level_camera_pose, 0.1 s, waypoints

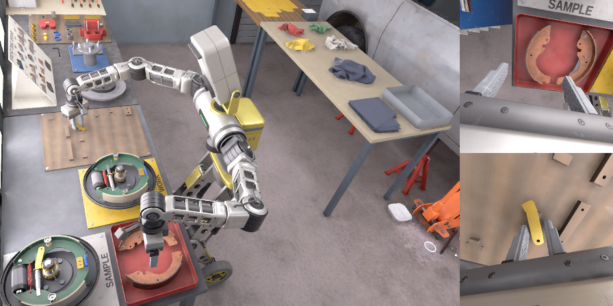R -503 1147 1269, 0 100 0, -54 0 -84, 27. L -62 959 561, 0 100 0, -31 0 95, 90. Base. Camera 1165, 13 68 72, 98 -18 0
R374787567500600500446500416027 L484740390500600500469500595090 B500500500

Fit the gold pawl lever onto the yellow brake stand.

L484740390500600500468500595090
